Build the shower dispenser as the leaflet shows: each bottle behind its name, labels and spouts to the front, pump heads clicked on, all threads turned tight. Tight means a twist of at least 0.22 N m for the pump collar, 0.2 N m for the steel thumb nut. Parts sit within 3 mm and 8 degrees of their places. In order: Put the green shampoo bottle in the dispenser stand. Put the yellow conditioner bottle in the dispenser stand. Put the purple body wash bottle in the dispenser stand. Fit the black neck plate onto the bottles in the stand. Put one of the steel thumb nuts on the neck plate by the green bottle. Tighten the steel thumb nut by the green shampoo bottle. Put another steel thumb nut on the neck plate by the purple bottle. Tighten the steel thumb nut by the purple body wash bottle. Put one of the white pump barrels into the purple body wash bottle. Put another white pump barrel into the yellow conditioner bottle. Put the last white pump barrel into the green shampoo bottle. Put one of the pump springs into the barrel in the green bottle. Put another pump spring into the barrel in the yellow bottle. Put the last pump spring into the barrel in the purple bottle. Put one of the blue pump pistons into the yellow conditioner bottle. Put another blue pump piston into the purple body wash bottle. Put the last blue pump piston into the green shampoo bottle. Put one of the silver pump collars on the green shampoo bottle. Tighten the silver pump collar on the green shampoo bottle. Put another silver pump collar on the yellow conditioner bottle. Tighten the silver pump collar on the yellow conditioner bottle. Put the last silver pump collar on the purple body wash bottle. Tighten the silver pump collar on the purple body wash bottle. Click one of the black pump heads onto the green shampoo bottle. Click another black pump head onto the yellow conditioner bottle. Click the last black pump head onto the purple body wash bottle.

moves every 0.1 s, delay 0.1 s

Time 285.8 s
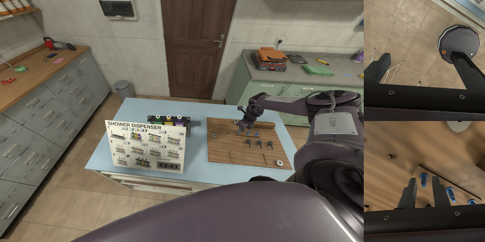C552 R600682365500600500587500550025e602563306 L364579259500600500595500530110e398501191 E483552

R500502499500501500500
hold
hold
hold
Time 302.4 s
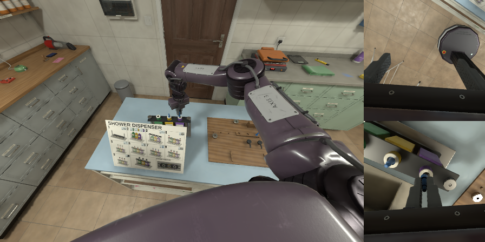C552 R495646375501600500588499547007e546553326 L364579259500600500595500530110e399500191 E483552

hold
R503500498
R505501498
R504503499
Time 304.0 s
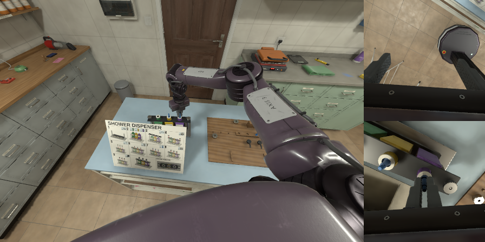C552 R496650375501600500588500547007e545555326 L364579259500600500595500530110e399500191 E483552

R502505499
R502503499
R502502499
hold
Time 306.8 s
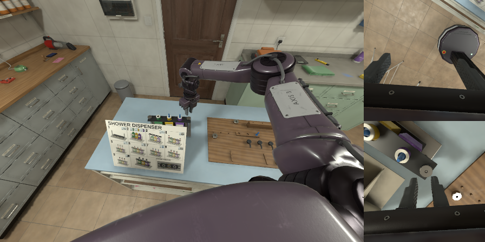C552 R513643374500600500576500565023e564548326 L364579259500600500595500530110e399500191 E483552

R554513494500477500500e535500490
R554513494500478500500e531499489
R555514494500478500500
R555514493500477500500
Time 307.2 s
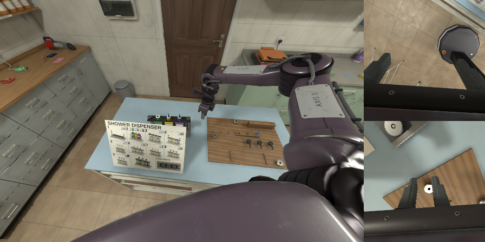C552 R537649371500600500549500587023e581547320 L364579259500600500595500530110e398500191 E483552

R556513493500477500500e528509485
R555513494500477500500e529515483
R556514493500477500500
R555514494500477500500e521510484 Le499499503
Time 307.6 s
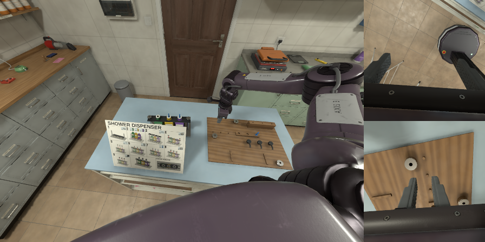C552 R561655369500600500516500599023e595550313 L364579259500600500595500530110e398500191 E483552

R554513494500477500500e518509486
R554513493500477500500e515509486
R554513494501477500500e513508487
R555513494501477499500e510508490
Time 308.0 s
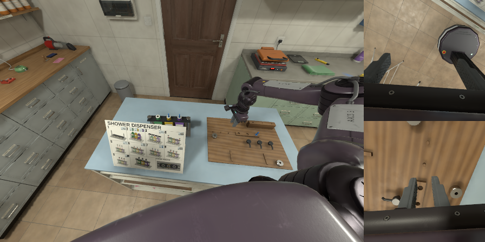C552 R588662366499600499476500597023e606555304 L364579259500600500595500530110e398500191 E483552

R554513493500477499500e506509494
R554513493500477500500
R553513494501478500500
R549512494501479500500
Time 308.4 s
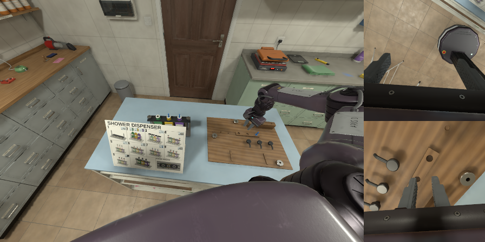C552 R609668364500600499448500585023e608557302 L364579259500600500595500530110e398500192 E483552

R543510495500481500500e494515504
R532507496500486500500e493514504
R522504496500491500500e494511503
R511501498501495499500
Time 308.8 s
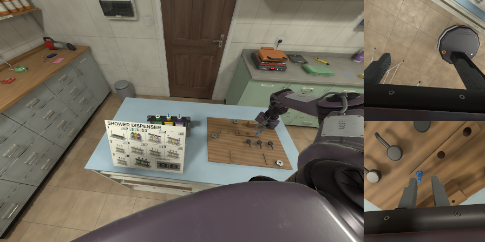C552 R629673362499600500425500567023e606564303 L364579259500600500595500530110e397500191 E483552

hold
hold
hold
hold
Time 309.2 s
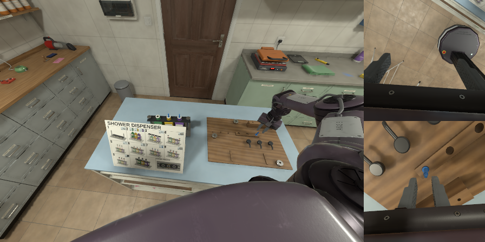C552 R631674362500600500424500565023e606564302 L364579259500600500595500530110e398500192 E483552

R498499499
R497499499
hold
hold
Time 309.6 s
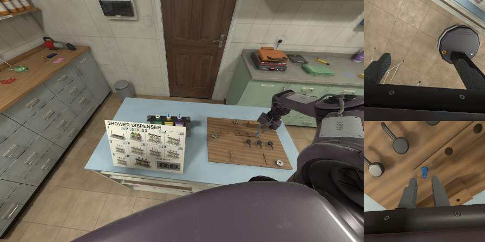C552 R631674362500600500424500565023e606564302 L364579259500600500595500530110e398500191 E483552

R498509498
R497518497
R497521498
R499517499500500500476
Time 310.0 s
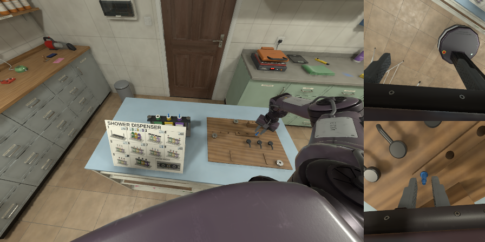C552 R630680362500600500424500565023e604568304 L364579259500600500595500530110e398500192 E483552

R499510499500501500500
hold
hold
R500498498
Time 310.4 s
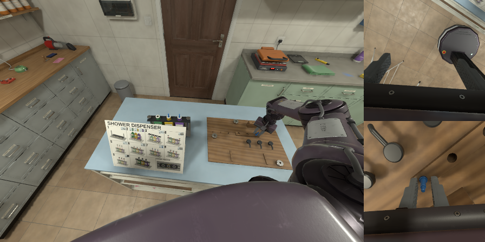C552 R630683362500600500424500565008e602570304 L364579259500600500595500530110e398500191 E483552

hold
hold
hold
hold
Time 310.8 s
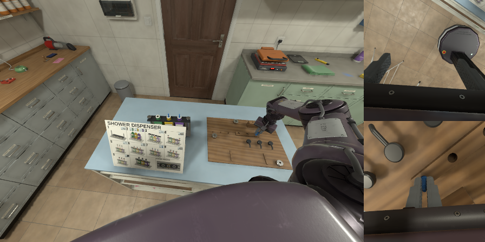C552 R630683362500600500424500565007e602570305 L364579259500600500595500530110e398500192 E483552

hold
R500496499
R500493499
R500489499
R499486499
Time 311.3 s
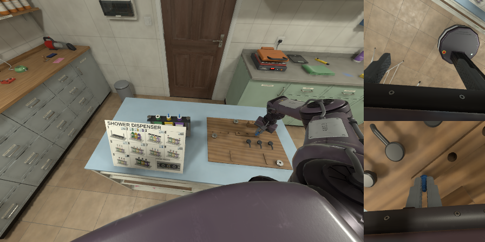C552 R630682362500600500424500565007e602569304 L364579259500600500595500530110e398500192 E483552

R499483498
R499481498
R499482498
R499486498
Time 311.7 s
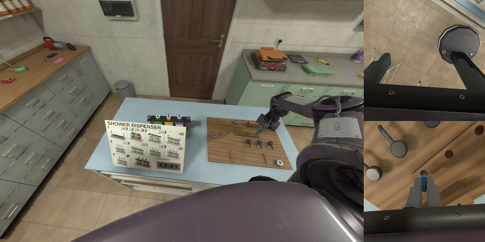C552 R630674362500600500424500565007e607563301 L364579259500600500595500530110e398500192 E483552

R500492499
hold
hold
hold
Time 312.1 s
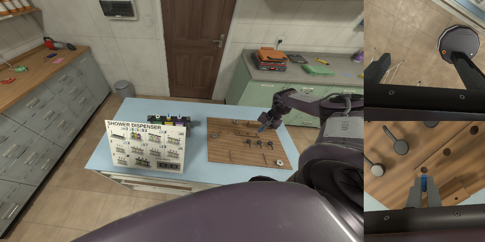C552 R630671362500600500424500565007e607562301 L364579259500600500595500530110e398500192 E483552

hold
B500500501
B500499504
B499499507
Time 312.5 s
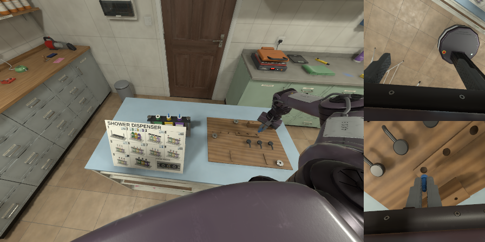C552 R630672362500600500424500565007e607562301 L364579259500600500595500530110e398500192 E483552

B499499509
B499499510
B500499512
B499498514
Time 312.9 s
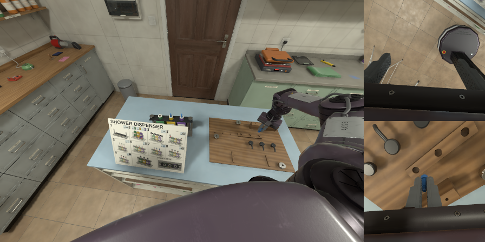C552 R630672362500600500424500565007e608562301 L364579259500600500595500530110e397500192 E483552

B499498515
B499498516
B499498516
B499498516
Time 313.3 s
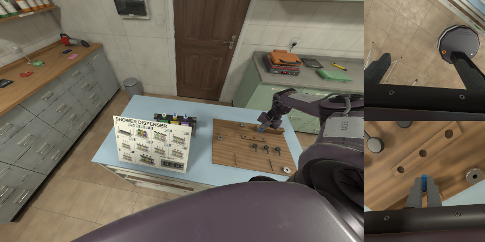C552 R630672362500600500424500565007e608562300 L364579259500600500595500530110e397500192 E483552

B499498516
B499498516
B499498514
B499499512
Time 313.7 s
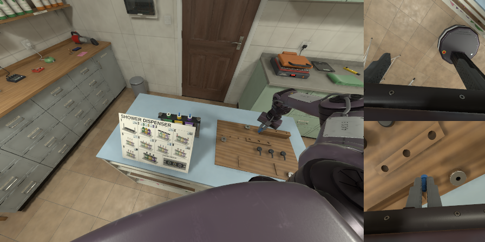C552 R630672362500600500424500565007e608562301 L364579259500600500595500530110e397500192 E483552

B499499510
B499499508
B500499506
hold
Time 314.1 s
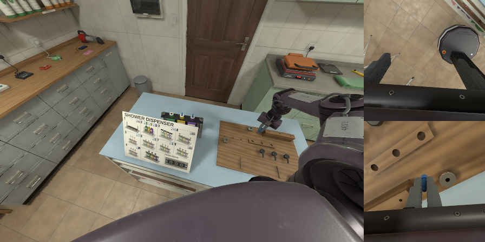C552 R630672362500600500424500565007e607562301 L364579259500600500595500530110e398500192 E483552

B500500502
B500500502
B500499505
B499499508
